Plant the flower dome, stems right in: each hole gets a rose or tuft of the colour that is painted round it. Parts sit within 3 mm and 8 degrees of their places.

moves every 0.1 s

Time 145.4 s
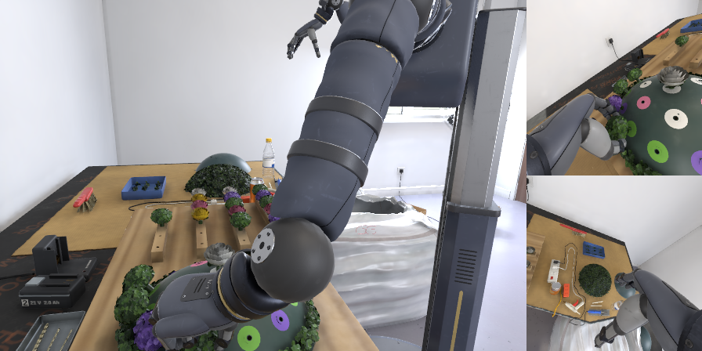C514 R539467608500600500407500537096t515488623i521606624m504606625r487607622l472604602e622468615 L479578343494594533596514477037t515481624i523428626m506428625r490457556l478458550e536475355

L500505505
L500504504
hold
hold
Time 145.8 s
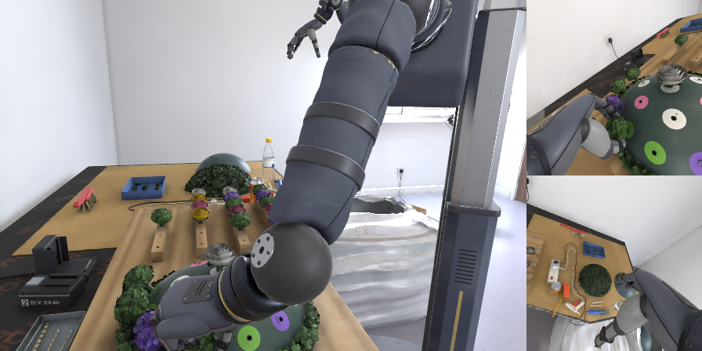C514 R539467608500600500407500537096t515488623i521606624m504606625r487607622l472604602e622468615 L479579344494594533596514477037t514481624i524428625m506428625r490457556l478458550e535476355

L500500500t501492499i500503499m500504499
L500499499t500497500i500501500m500501500
Lt500501500i500499500m500499500
L500498498t500502500i500498500m500498500
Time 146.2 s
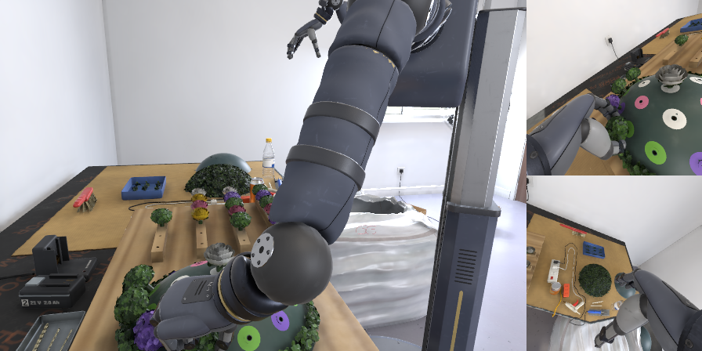C514 R539467608500600500407500537096t515488623i521606624m504606625r487607622l472604602e622468615 L479579344494594533596514477040t514482625i524427625m507427625r490457556l478458550e535476355

L500494495t500503500i500497500m500497500
L500488491t500504500i500496500m500496500
L499481487t501511500i500488500m500488500r500502503l500502504
L498475487t501511500i500487500m500487500r500503504l500501503
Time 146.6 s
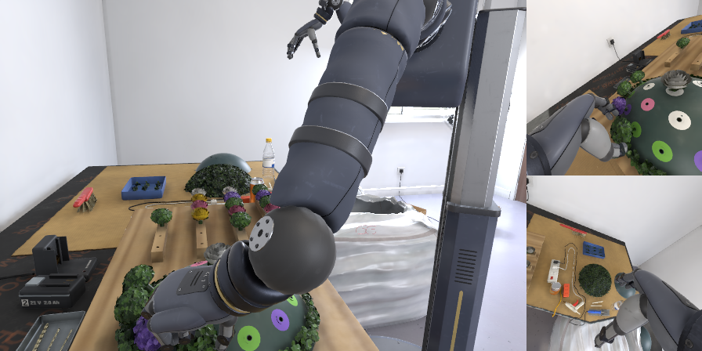C514 R539467608500600500407500537096t515488623i521606624m504606625r487607622l472604602e622468615 L478573340494594533596514477057t514490625i524418625m507418626r490458558l478459552e537474354

L498472497t501507500r500501505l501502505
L498473513r500501503l501501502
L498477530498500500500l500500502
L498480544496500500500r500500502l500500502
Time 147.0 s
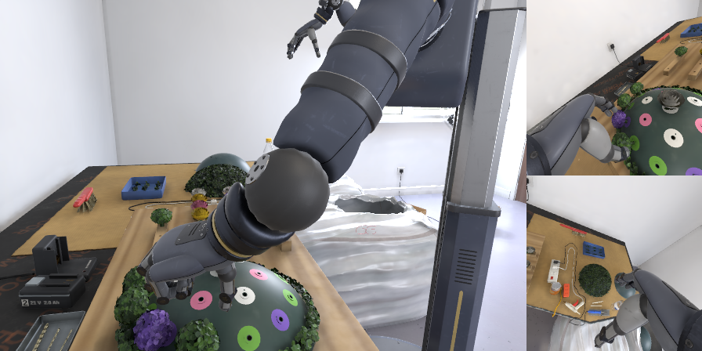C514 R539467608500600500407500537096t515488623i521606624m504606625r487607622l472604602e622468615 L477562348494595531596513477068t515495625i524412625m507412626r490460562l478460556e546463350

L497484551495501501500r500500502
L497488553495501501500r500500502
L497492554495501501500r500500502l500500502
L498494554495502500500r500500502
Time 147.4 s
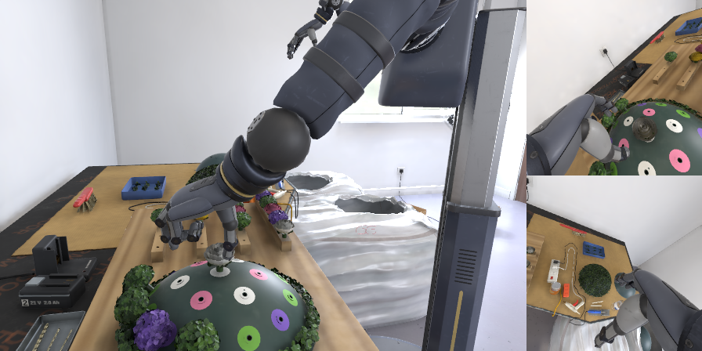C514 R539467608500600500407500537096t515488623i521606624m504606625r487607622l472604602e622468615 L476557371493597523596513475068t515495625i524412625m507411626r490460564l478460558e554455349

L498495553495502500500r500500502
L498496553494501501500
L498497554494501501500
L498498554495501501500l501501501
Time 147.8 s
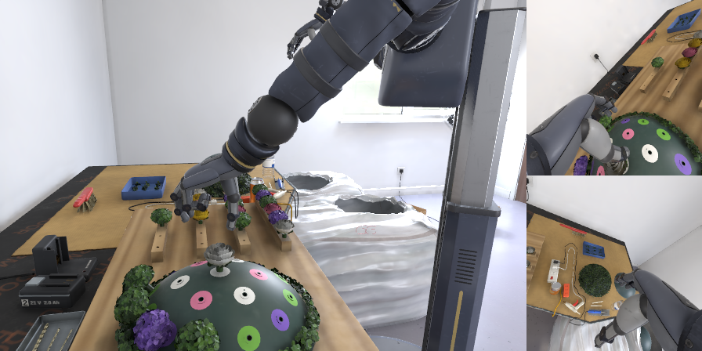C514 R539467608500600500407500537096t515488623i521606624m504606625r487607622l472604602e622468615 L475555394493599514595511472068t515495625i524412625m507411626r490460566l478460559e553457349

L498499553494501501500
L498500553494501501500
L498501553494501500500
L498501553494501500500
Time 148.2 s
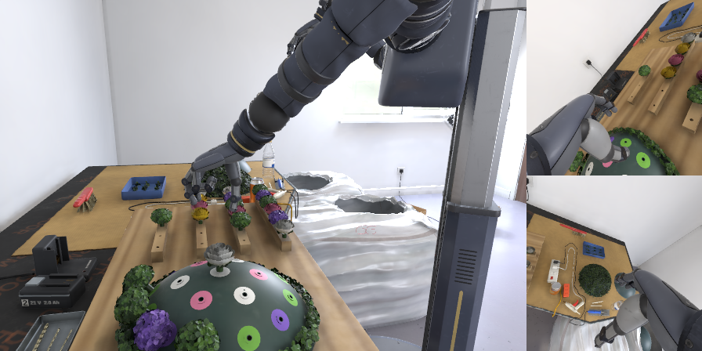C514 R539467608500600500407500537096t515488623i521606624m504606625r487607622l472604602e622468615 L474555417492600506595509469068t515495625i524412625m507411626r490460566l479461560e543465351

L498501554494501501500
L498502553494501501500
L498502553494501501500
L498503553494501501500
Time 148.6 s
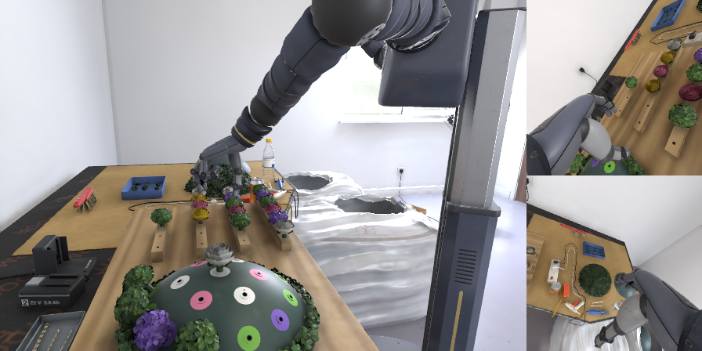C514 R539467608500600500407500537096t515488623i521606624m504606625r487607622l472604602e622468615 L474556441491600497594508467068t515495625i524412625m507411626r490460566l479461560e525475361

L498503553494501501500
L499504553494501501500
L499505553494501501500
L498505553494501501500
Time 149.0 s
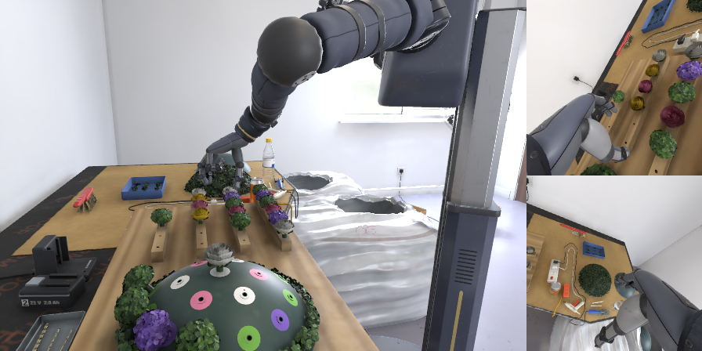C514 R539467608500600500407500537096t515488623i521606624m504606625r487607622l472604602e622468615 L473558464489599488593506465068t515495625i524412625m507411626r490460566l479461560e509487380

L498505553494501501500
L499506554494502501500e476516558
L499507554494502501500e480512560
L498508553494501501500e486511560
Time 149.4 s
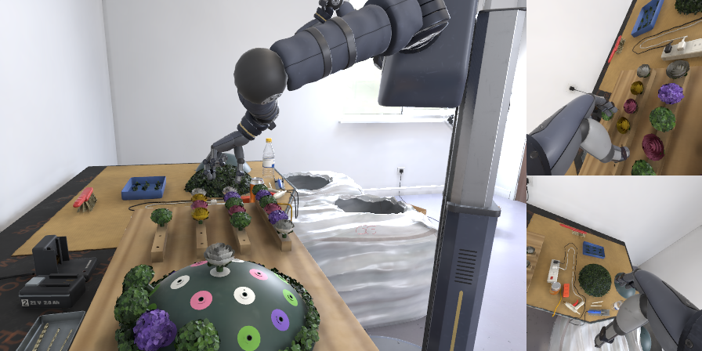C514 R539467608500600500407500537096t515488623i521606624m504606625r487607622l472604602e622468615 L472561487488597479593503463068t515495625i524412625m507411626r490460566l479461560e498495405

L499509552494501501500e492511560
L499509552495501501500e497510559
L499510552495501501500e502509559
L499512552496501501500e507508559
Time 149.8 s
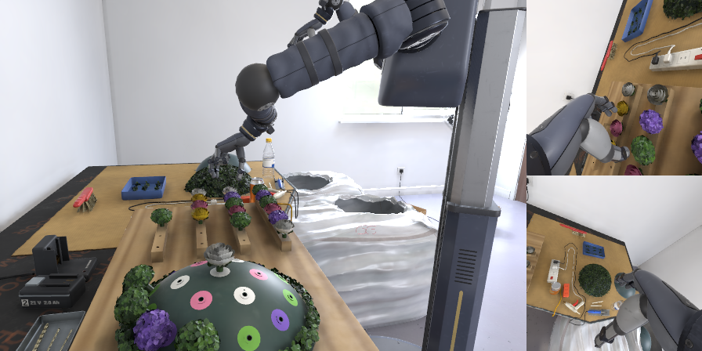C514 R539467608500600500407500537096t515488623i521606624m504606625r487607622l472604602e622468615 L471566510487595470592501461068t515495625i524412625m507411626r490460566l479461560e496499432

L499515550497501501500e512509556
L499517547497501501500e516508552
L499518538e517507543
L500518528
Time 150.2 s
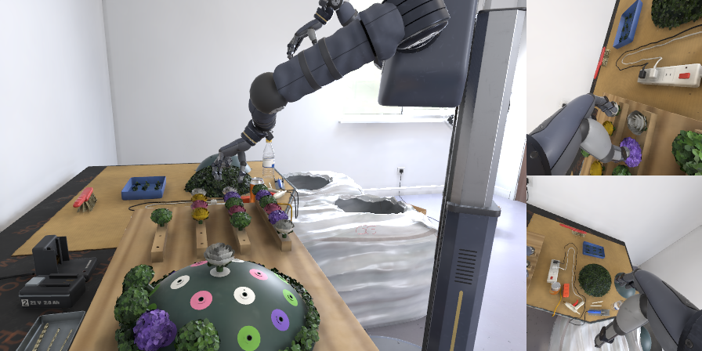C514 R539467608500600500407500537096t515488623i521606624m504606625r487607622l472604602e622468615 L471573529486593467592500461068t515495625i524412625m507411626r490460566l479461560e503502455

L500516515
L499512506
hold
hold
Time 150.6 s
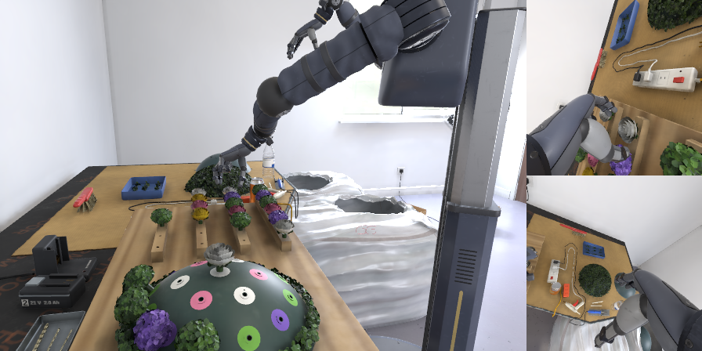C514 R539467608500600500407500537096t515488623i521606624m504606625r487607622l472604602e622468615 L471577531486593467592500460068t515495625i524412625m507411626r490460566l479461560e507505461

L500500499
hold
L500501500t500497500i500504500m500504500
L500506500t500496500i500505500m500505500
L500512500i500505500m500505500
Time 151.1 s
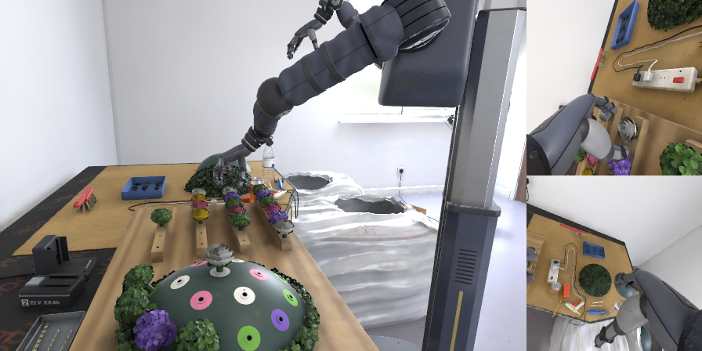C514 R539467608500600500407500537096t515488623i521606624m504606625r487607622l472604602e622468615 L471578532486593467592500460063t515493625i524415625m507415626r490460566l479461560e507505461

L500514499t500496500i500505500m500505500
L500513500t500496500i500505500m500505500
L501510500t500496500i500505500m500505500e507509502
L500506500t500496500i500505500m500505500e506509500
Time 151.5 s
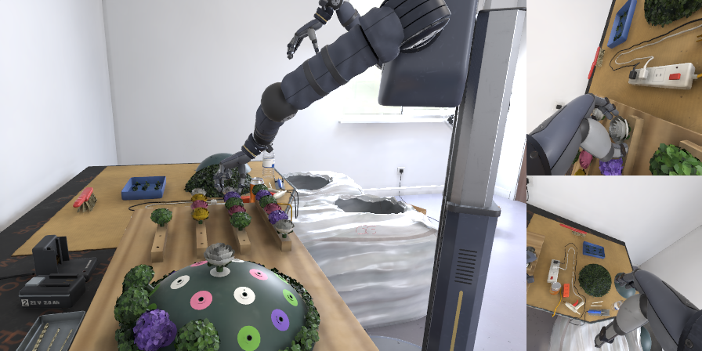C514 R539467608500600500407500537096t515488623i521606624m504606625r487607622l472604602e622468615 L471584531486593467592500460052t515488625i524421625m507421626r490460566l479461560e510509462

L500503500t500496500i500505500m500506500
L500501500500500500500t500496500i500505500m500506500
Lt500501500i499500500m500502500
Lt501495499i500501500m500501499l500500499
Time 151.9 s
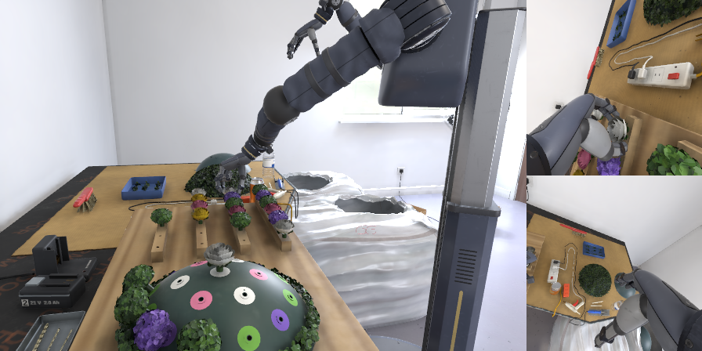C514 R539467608500600500407500537096t515488623i521606624m504606625r487607622l472604602e622468615 L471585532486593467592500460047t515487625i524425625m506426626r490460566l479461560e511510462

L500500499t501490499i500503500m500503499r500500497l500500498
Lt501487498i500505499m500505498l501500497
Lt500489499i499506499r500500497
L500499500t500488499i499508499m500508499r500500497l501499497
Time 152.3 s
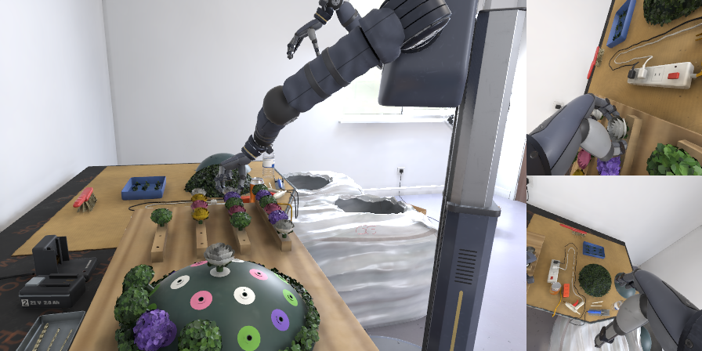C514 R539467608500600500407500537096t515488623i521606624m504606625r487607622l472604602e622468615 L471585531486593467592500460043t515484624i524426625m507426625r490460563l479461557e511510462

L500493500r500500497
L500486500r500500497l500500498
L499477498m499505498r500500497l500500498
L499470494
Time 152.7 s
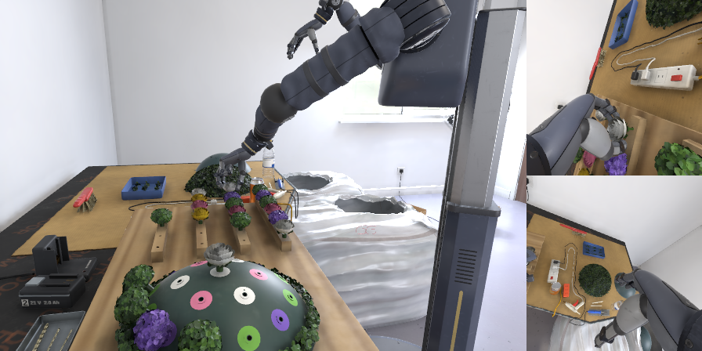C514 R539467608500600500407500537096t515488623i521606624m504606625r487607622l472604602e622468615 L471579531486593467592500460040t515483624i523428625m507428625r490460559l479461554e508508460

L498467481500499499500i500505499r500499498l500499498
L497467468500499498500
L495471457500498497500e479486456
L494477451500498496500r499499498l500499499e482486452
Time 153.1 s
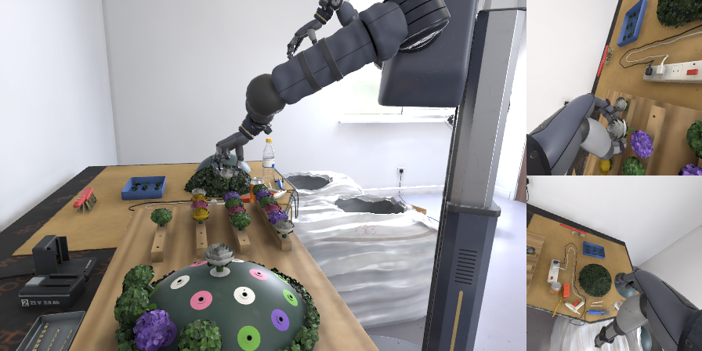C514 R539467608500600500407500537096t515488623i521606624m504606625r487607622l472604602e622468615 L470565519488594468592498462039t515482624i524428625m506428625r491459558l479460552e500503445

L494482449500497496500e488489450
L494485448500497496500t501488498i499507499m500507499r499499499l500499499e493491450
L494488447499497495500e496490450
L494490446499497495500e500490450
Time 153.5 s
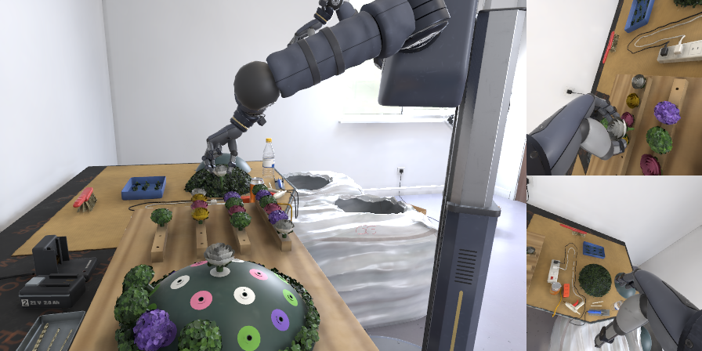C514 R539467608500600500407500537096t515488623i521606624m504606625r487607622l472604602e622468615 L467558496495594467594493465038t515482624i524429625m506429625r490458556l478458551e496498423

L494491446500497496500e503488451
L494493447500497496500
L494494447500497495500
L495495446500497495500
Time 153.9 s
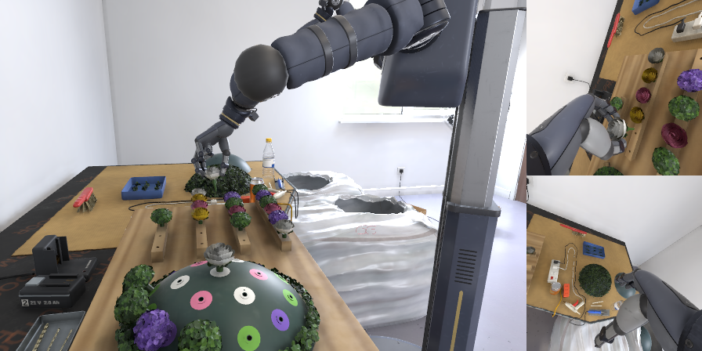C514 R539467608500600500407500537096t515488623i521606624m504606625r487607622l472604602e622468615 L465555472503595468594487470037t515481624i523430625m506429625r490458556l478458551e499493401

L494496446500497496500
L494496447500497496500
L494497446500497496500e519481460
L495498446500497496500
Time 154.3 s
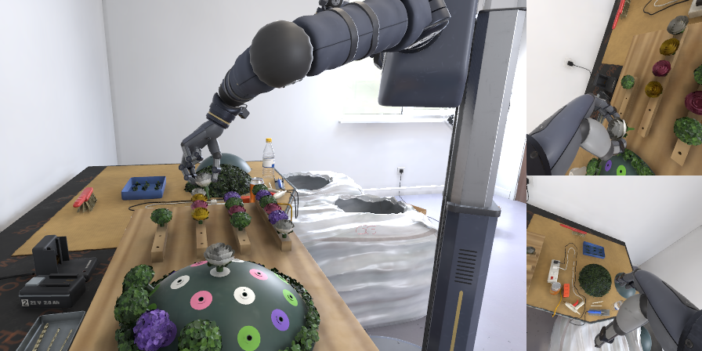C514 R539467608500600500407500537096t515488623i521606624m504606625r487607622l472604602e622468615 L462553449510594468595481474036t515481624i523430625m506430625r490458556l478458551e507486382

L495499446500497496500
L495499446500497496500
L495500446500497496500
L495501446500497496500
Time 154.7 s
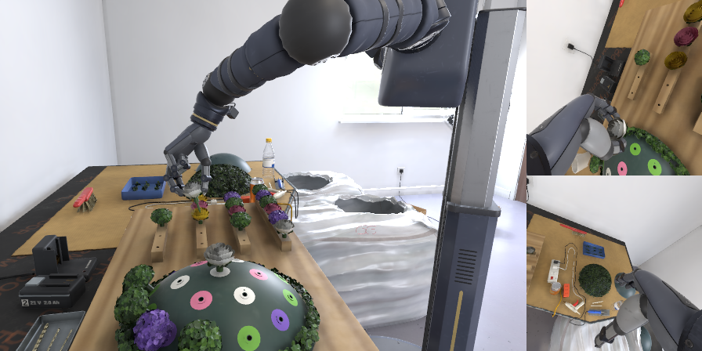C514 R539467608500600500407500537096t515488623i521606624m504606625r487607622l472604602e622468615 L461553425517594469594476478036t515481624i523430625m506430625r490458556l478458551e517480368

L495502446500497496500
L495503446501497496500
L495504447501497496500
L496505447500497496500
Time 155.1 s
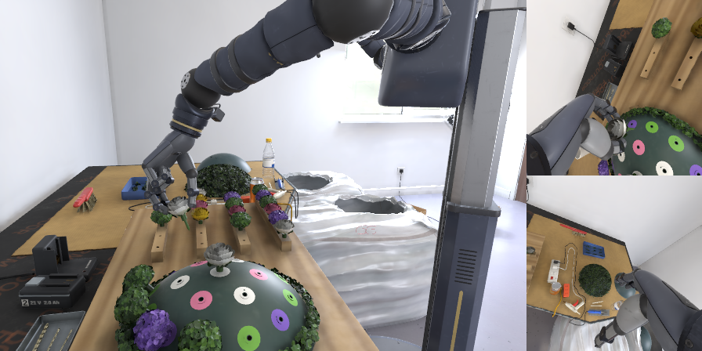C514 R539467608500600500407500537096t515488623i521606624m504606625r487607622l472604602e622468615 L459554401524593471594470482036t515481624i523430625m506430625r490458556l478458551e526474360

L497507447500498497500
L498509450500499498500
L500511459
L502513470
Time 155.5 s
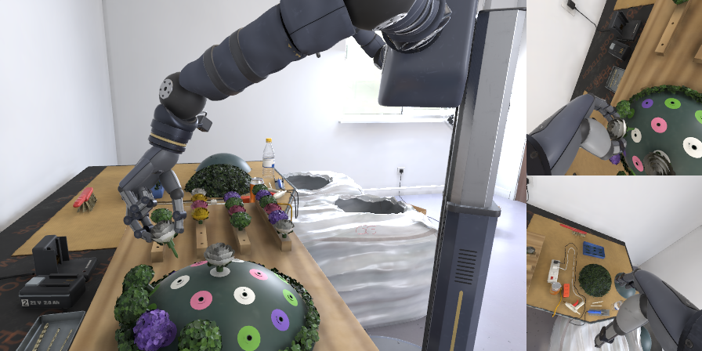C514 R539467608500600500407500537096t515488623i521606624m504606625r487607622l472604602e622468615 L458558380528592472593467484036t515481624i523430625m506430625r490458556l478458551e532471357

L503512483
L503510493
Lt499489498m500505499r500499499
L501502501
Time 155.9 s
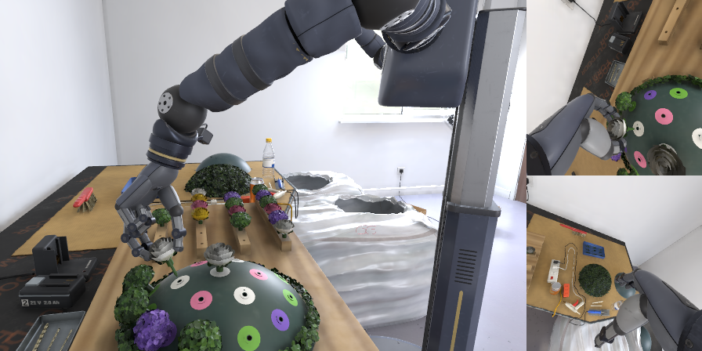C514 R539467608500600500407500537096t515488623i521606624m504606625r487607622l472604602e622468615 L459562375528592471593467484036t515481624i523430625m506429625r490458556l478458551e532471356

L500500501
hold
L500500500
L501503500
